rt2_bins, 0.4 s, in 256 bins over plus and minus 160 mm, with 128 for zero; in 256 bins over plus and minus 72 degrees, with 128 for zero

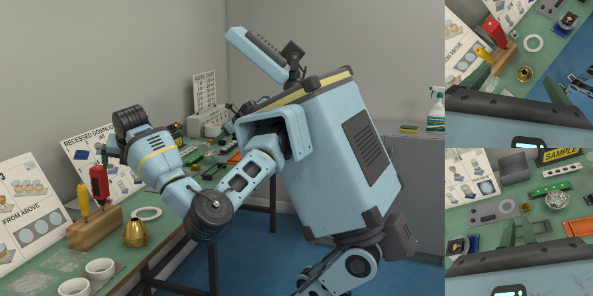R 553 -165 167, 76 14 -64, 18 -98 0, 16. L 415 484 264, 52 -33 -79, -75 -62 -24, 110. Base. Camera -433 1226 647, 54 -79 -29, -83 -56 -3

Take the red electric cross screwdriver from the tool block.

0 128 128 128 128 128 128 217 135 128 128 131 130 126 0 128 128 128
